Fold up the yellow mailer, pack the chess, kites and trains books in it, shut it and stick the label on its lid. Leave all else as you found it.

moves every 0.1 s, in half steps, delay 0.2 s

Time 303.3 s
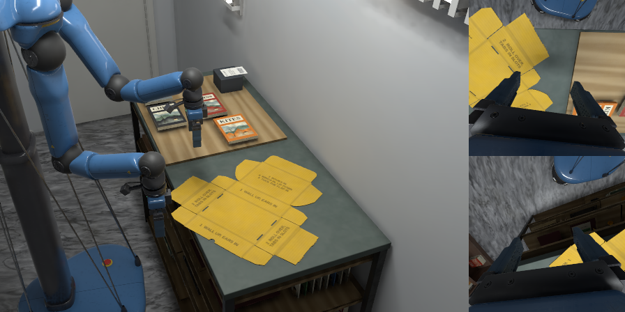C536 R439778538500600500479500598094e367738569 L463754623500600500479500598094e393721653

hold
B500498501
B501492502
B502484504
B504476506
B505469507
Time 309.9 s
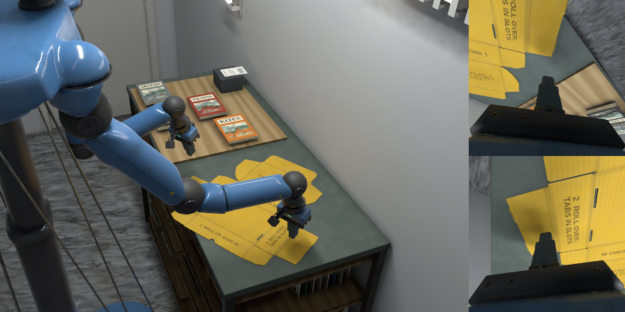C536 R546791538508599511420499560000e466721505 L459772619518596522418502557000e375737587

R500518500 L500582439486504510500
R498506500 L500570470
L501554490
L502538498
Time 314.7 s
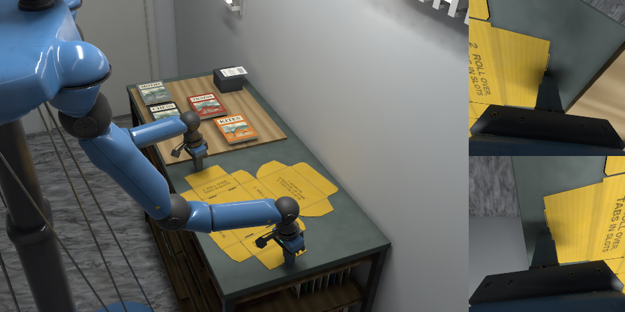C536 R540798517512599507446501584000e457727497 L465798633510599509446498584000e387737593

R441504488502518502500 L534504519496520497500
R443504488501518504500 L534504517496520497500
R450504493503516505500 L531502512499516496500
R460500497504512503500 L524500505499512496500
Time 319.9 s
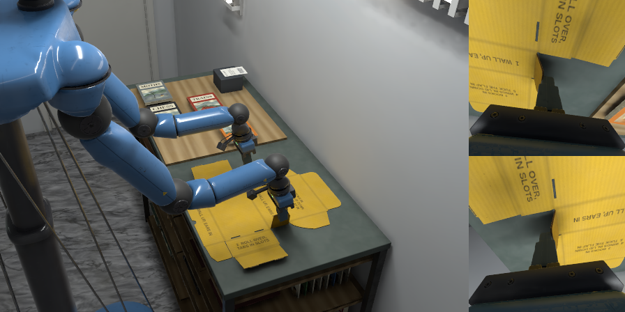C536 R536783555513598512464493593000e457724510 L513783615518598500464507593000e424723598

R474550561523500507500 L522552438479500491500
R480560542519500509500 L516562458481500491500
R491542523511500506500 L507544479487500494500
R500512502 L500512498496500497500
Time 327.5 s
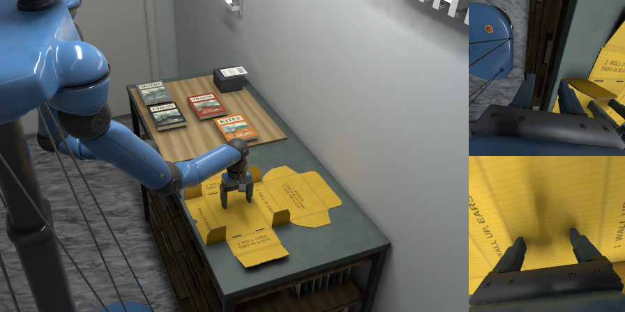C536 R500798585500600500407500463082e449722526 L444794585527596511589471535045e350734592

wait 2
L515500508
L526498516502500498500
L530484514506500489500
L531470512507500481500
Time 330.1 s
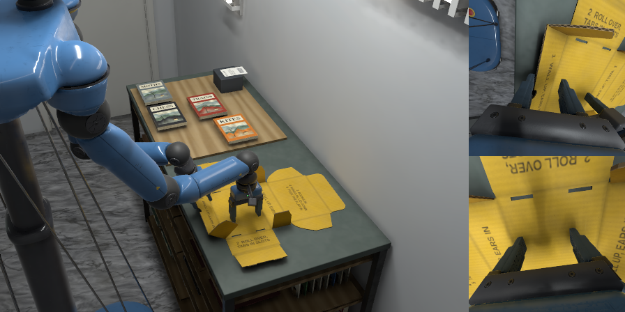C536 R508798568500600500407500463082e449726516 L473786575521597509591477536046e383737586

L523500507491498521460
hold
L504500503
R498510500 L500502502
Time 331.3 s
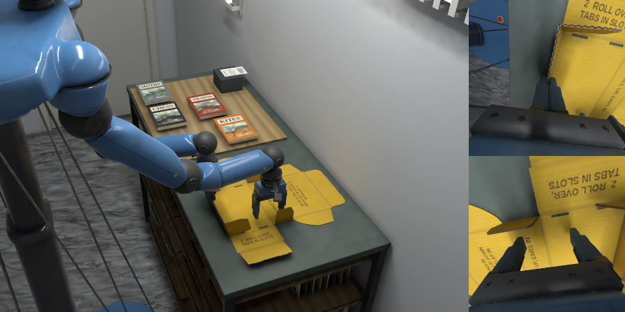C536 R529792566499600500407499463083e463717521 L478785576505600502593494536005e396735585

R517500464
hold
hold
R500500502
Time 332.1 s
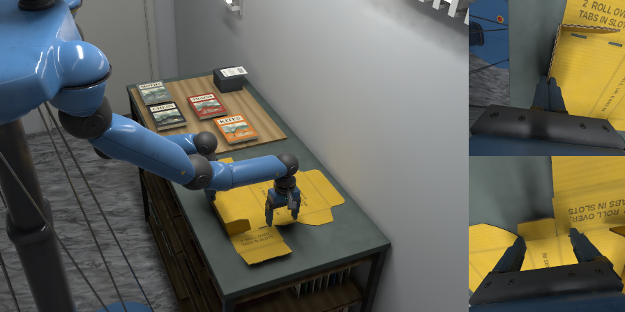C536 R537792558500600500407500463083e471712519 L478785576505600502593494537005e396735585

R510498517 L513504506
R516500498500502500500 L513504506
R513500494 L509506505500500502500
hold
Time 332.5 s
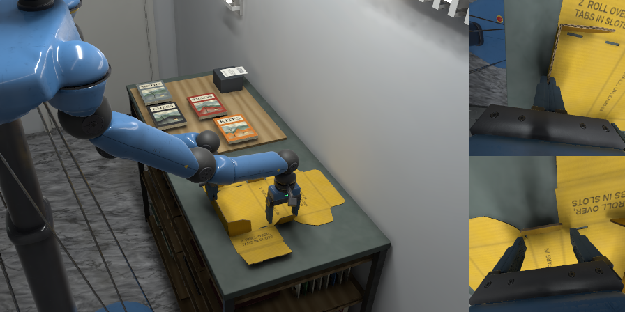C536 R538792561500600500407500463083e473708522 L480785577505600502593495537003e398735585

R502500500
hold
R505500495
R519490462
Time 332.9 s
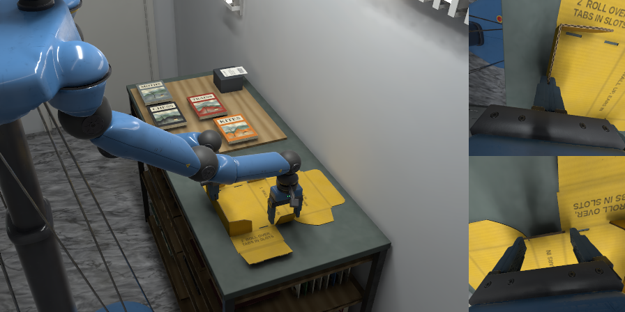C536 R539792560500600500407500464083e475707522 L481785577504600502593495536003e400734585

R530480431500498500500
R514476429 L502506500
R485476446
R463480475
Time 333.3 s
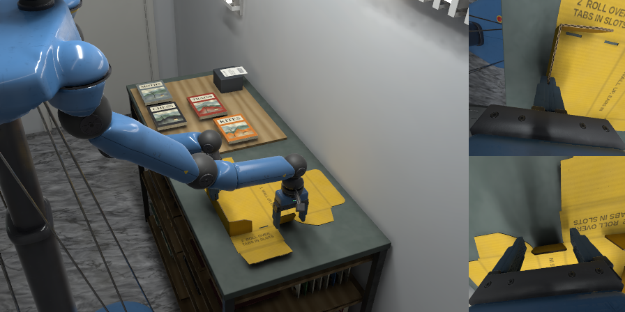C536 R543789551500600500407500463083e474709517 L481785577504600502593495536003e400734585

R453484504
R452484538
R459486565
R465502578
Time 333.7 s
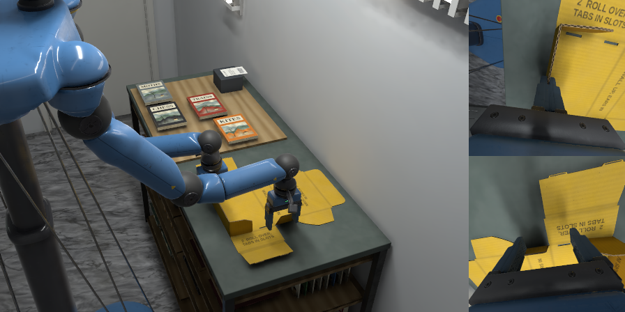C536 R535785547500600500407500463083e464720511 L481785577505600502593495537003e400734585

R469524579
R475548565
R481562548
R490546527
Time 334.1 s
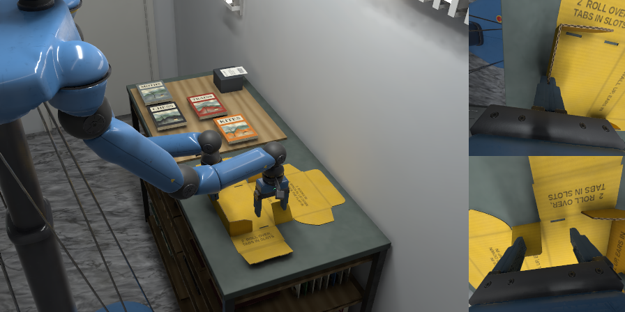C536 R527789565500600500407500463083e462718520 L481785577504600502593495537003e400734585

R501516508
R515474490
R534444474
R559444464
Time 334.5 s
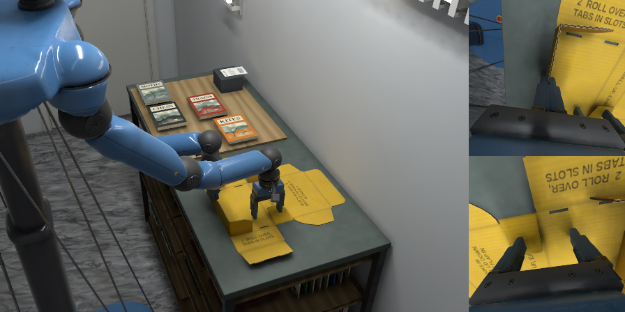C536 R526794568500600500407500463083e463716523 L481785577504600502593495537003e400734585

R574464460
R554510475
R525556497
R507552505
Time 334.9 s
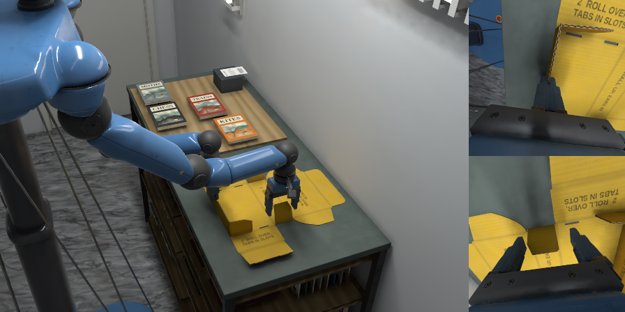C536 R538784560500600500407500463083e469712520 L481785577505600502593495537003e400734585

R501520504
hold
hold
hold
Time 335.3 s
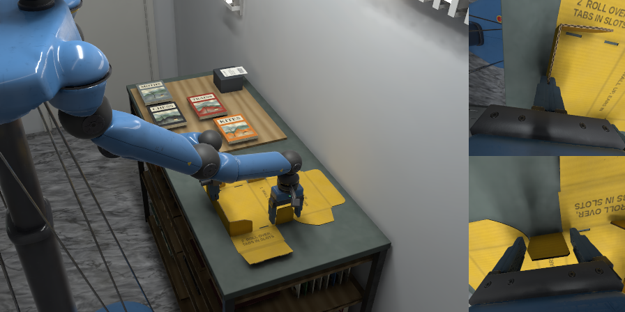C536 R540792561500600500407500463083e476705523 L481785577504600502593495537003e400734585

R496502497 L504512501
R489498494 L506516501
R483482494 L506518501
R481466491
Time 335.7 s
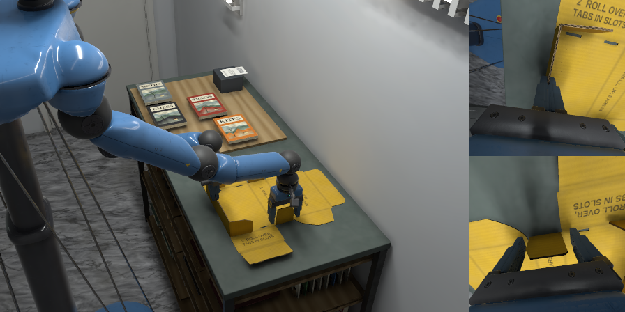C536 R539792560500600500407500463083e475706522 L481785577504600502593496537003e400734585

R472466486
R462470483
R450476479
R443482476
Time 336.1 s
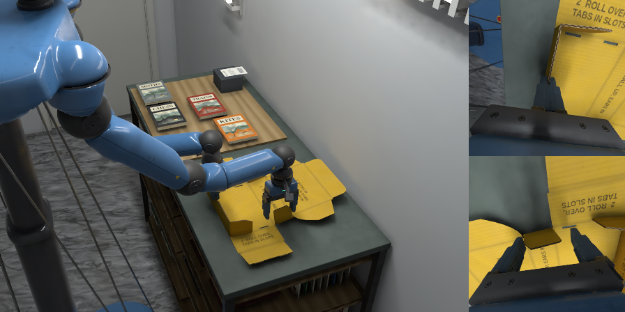C536 R533783558502600501407502463085e464718517 L482785577504600501593496536003e401734585

R439496474
R437506473
R439516474497500510500
R449522477494500513500
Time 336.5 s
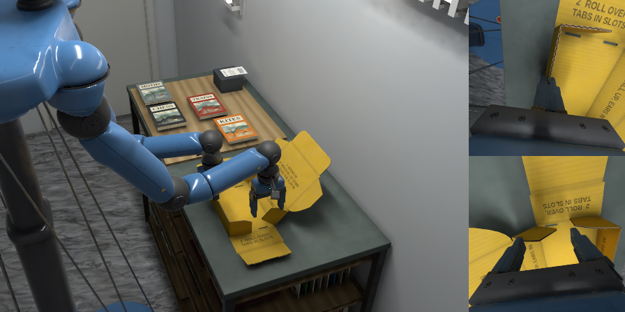C536 R523779554503600501407503463084e456725512 L481785577504600502593496536003e401734585

R470524486497500510500
R491524495500500502487
R502522498
R504522501 L506518501500498500515
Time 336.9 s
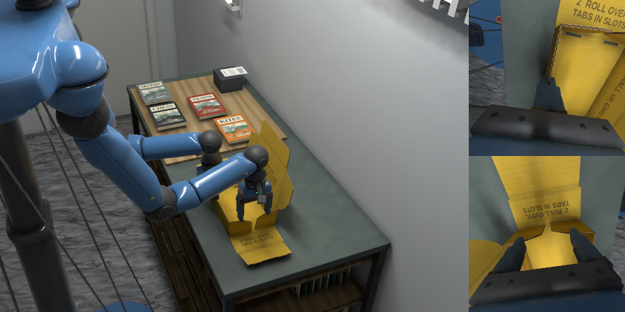C536 R513781550501600501407502463082e446730507 L481785577504600502593495536003e401734585

hold
hold
R508516501
L504494501500498500482
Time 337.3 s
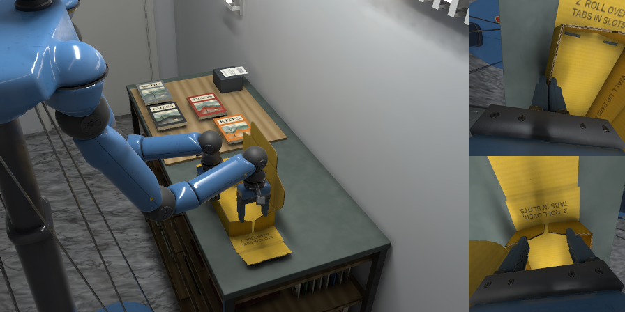C536 R513782551500600500407500463069e447730508 L481786577504600502593495536013e401734585

L500462502498496500500
L500436512496490499500
L494450548490466497500
L485476583482440496500
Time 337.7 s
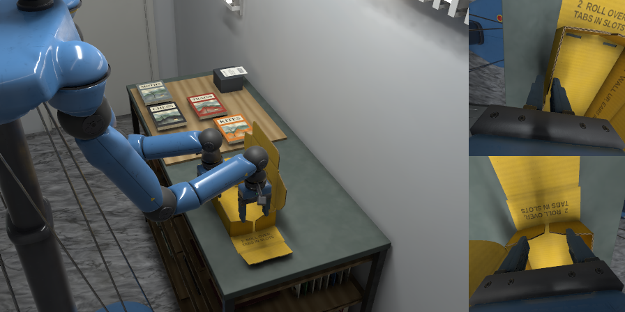C536 R514782551501600500407501463070e447730507 L481781578505600501592495538018e400734585

L480494600476428495500
L482500603476426495500
L486506601476428497500
L491512600474432498500
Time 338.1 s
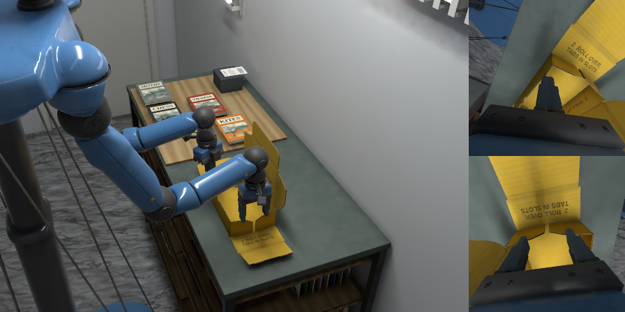C536 R514782551501600500407501463069e447730507 L478776596510599490566501575000e396735590

L495522598469436502500
L501528599467438506500
L503532599467442508500
L503534597467444508500
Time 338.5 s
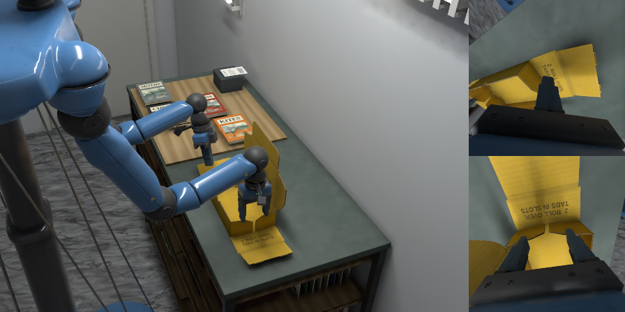C536 R514782551501600500407501463070e447730508 L476780621520594473514524596000e395735598

L503536593467444508500
L505540585471448506500
L505552553481466504500
L506558519494486501500
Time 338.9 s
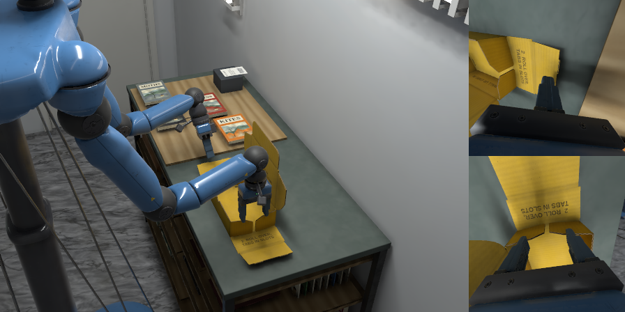C536 R514782551501600500407501463070e447730507 L476787639528588461478546586000e400732608

L504540501
hold
hold
hold
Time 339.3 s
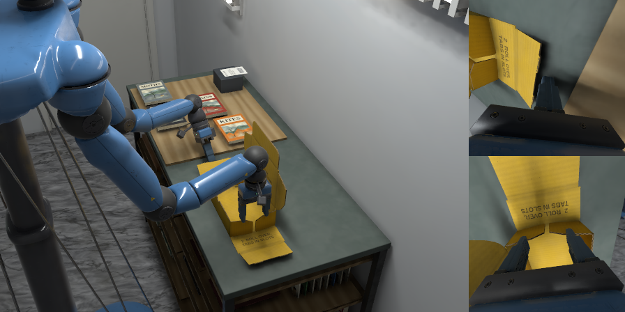C536 R514782551501600500407501463069e447730508 L476796644531586459468550580000e402730613

hold
hold
L504502501
hold
L504502501
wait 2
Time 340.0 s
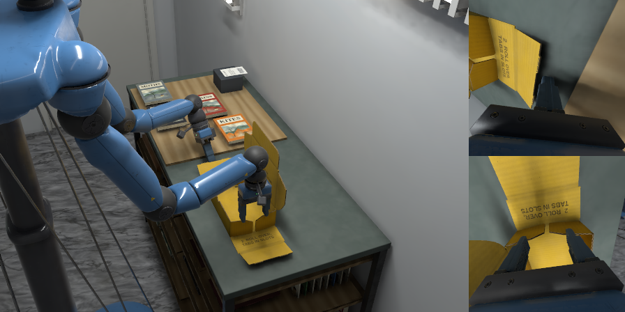C536 R514782551501600500407501463069e447730508 L477796644531586459468550581000e402730613

L511500491500502500500
L519498482498504500540
L520478474494502499540
L518458470488500496540
L517446464483500494540
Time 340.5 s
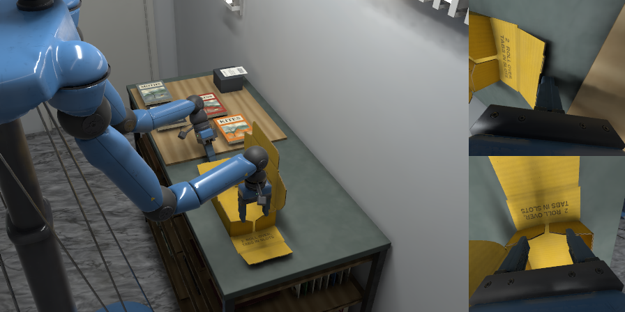C536 R514782551501600500407501463069e447730508 L478796642531586458470550581000e403730613

R500516498500500502500 L517444464481500493540
L511466475488500496540
L505490491496500499540
L505500497498500500529
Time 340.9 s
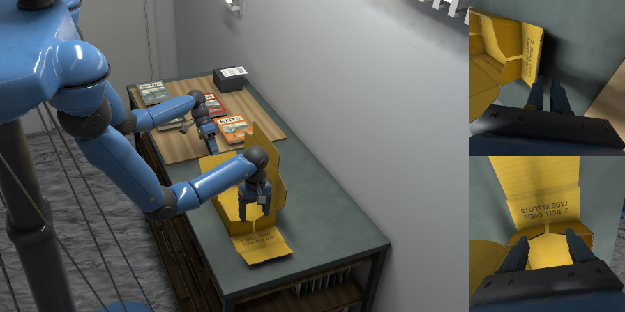C536 R514782551501600500407501463069e447730508 L481785635534579449472560575024e403730611

hold
hold
L505500495
L517484464494500497500
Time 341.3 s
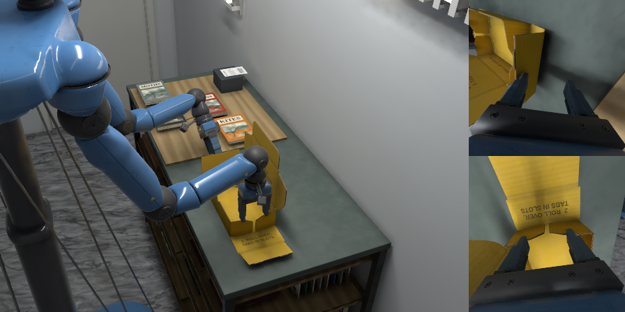C536 R514782551500600500407501463070e447730508 L482783634535578448472562574067e402730611

L530472429488500496500
L536482414483500494500
L536498416479500491500
L532512426485500494500
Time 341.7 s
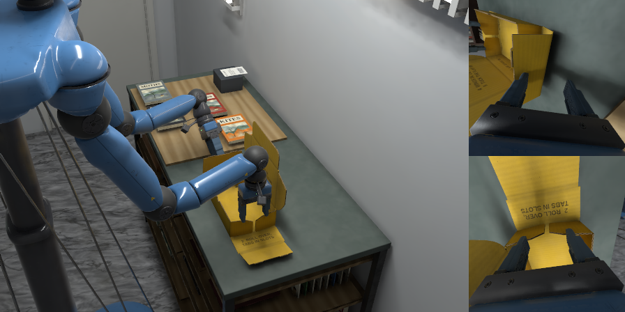C536 R514782551501600500407501463070e447730508 L486779623536574443474567570067e402732607

L527518437496500499476
L520512454523502511500
L514504470550502521500
L512502473562500522500
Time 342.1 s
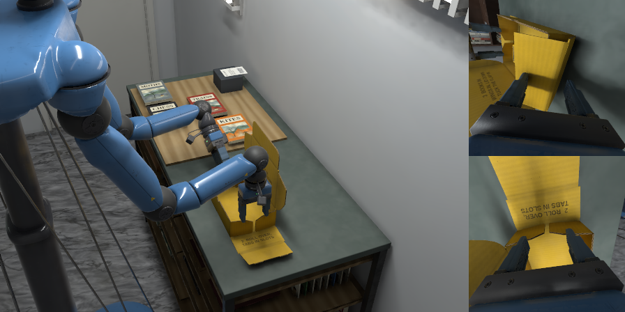C536 R514782551501600500407501463069e447730507 L491780609539567437476573564068e401732604

L513506476560498520500
L514518486548496506500
L514532500535496493500
L513540506528494486500
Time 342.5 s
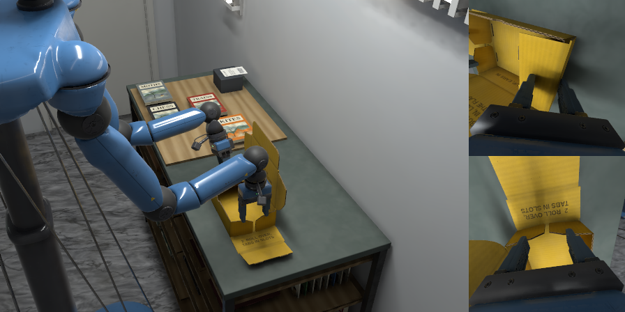C536 R514782551501600500407501463069e447730508 L493781603527592471467537587044e402733596

L515540506528494484500
L513540506528494484500
L513536506530496484500
L508524513537498483500
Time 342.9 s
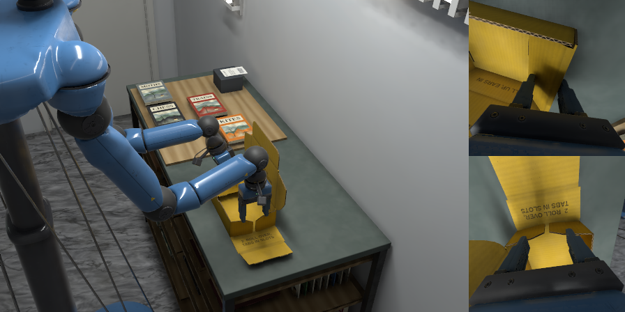C536 R514782551501600500407501463069e447730507 L496788603537593498466516593044e395735591

L505506523545500482488
L504496527547502482500
L503492525545502484465
L502494516528502490500
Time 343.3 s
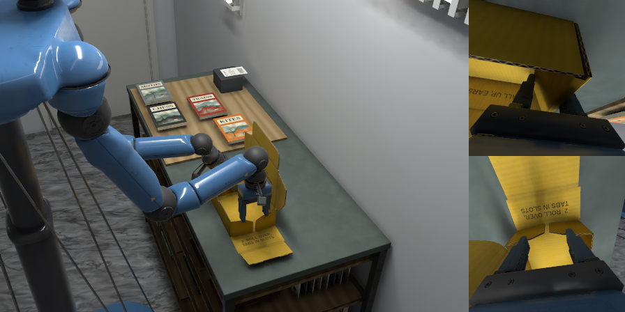C536 R514782551501600500407501463069e447730507 L498792606549583525465493594044e389737588

R500516498 L501500510510500497500
hold
L503506505
hold
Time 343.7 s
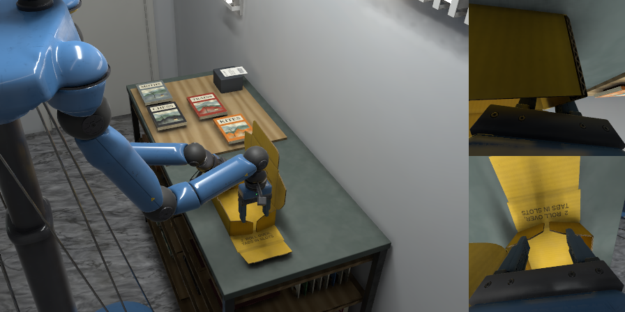C536 R514782550501600500407501463069e447730508 L498790608555575536466481592029e386737588

hold
L504512503506498503497
L504522503
L501530504
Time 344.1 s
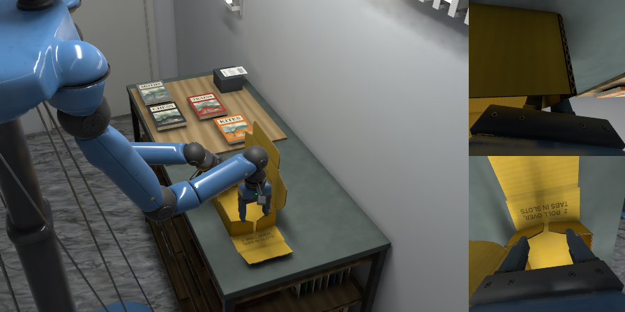C536 R514782551501600500407501463069e447730508 L497790609556575535466482592019e386737588

L501538506
L499532506507498507497
L499532508513498508500
L499530508513498508500
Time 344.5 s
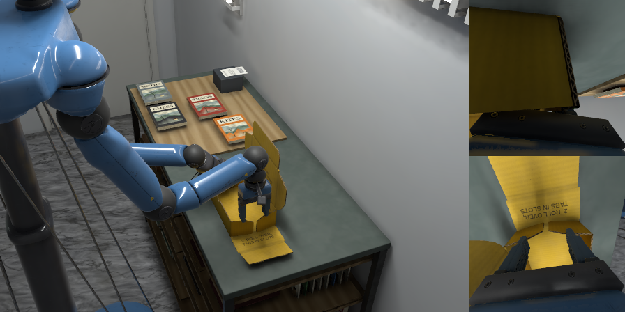C536 R514782551501600500407501463069e447729508 L498792609556574537466480592023e387737588

L499532510511496506507
L499532510511496506500
L499530508508496503518
L499530508506496503500
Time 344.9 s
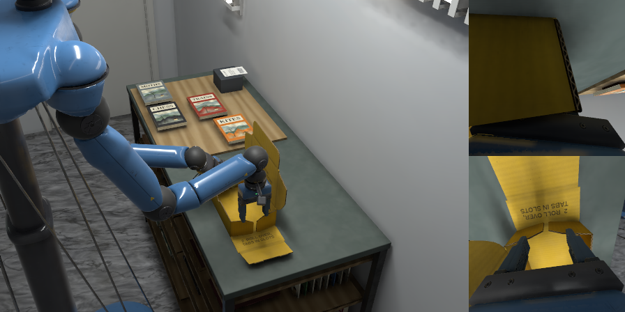C536 R514782551501600500407501463069e447729508 L497792609554574540467474591025e388737588

hold
hold
hold
hold
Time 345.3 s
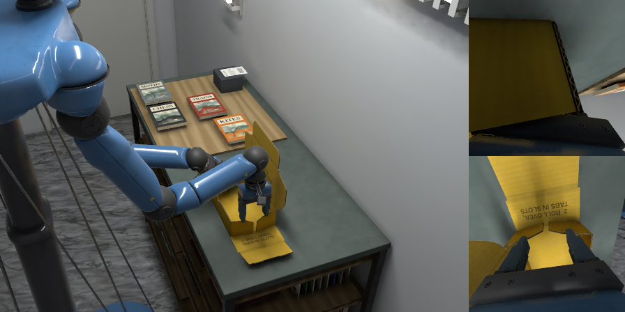C536 R514782551501600500407501463069e447730508 L497793609552575542468472590043e389737587

R499514508500502502500 L505484495492490517500
R496508514500504502460 L504444482477484537500
R499488504504510503460 L503416474460484541500
R506468485508522503460 L492424469446488541500
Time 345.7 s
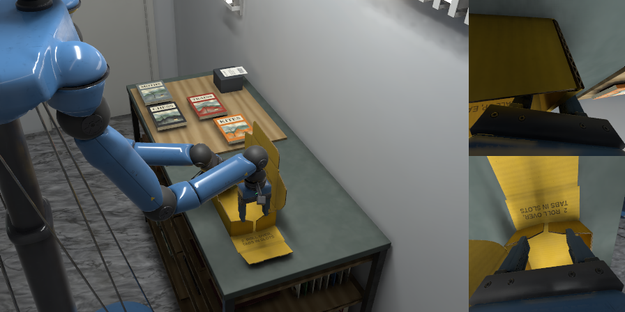C536 R513782551500600500407500464069e447730508 L497790608541582539467473590043e391736587

R516474460515546506500 L493450465449494533500
R521496438523566509500 L497482465460498525500
R524508429524576513460 L499506476478500515500
R526514427524578517460 L499518490493500505500
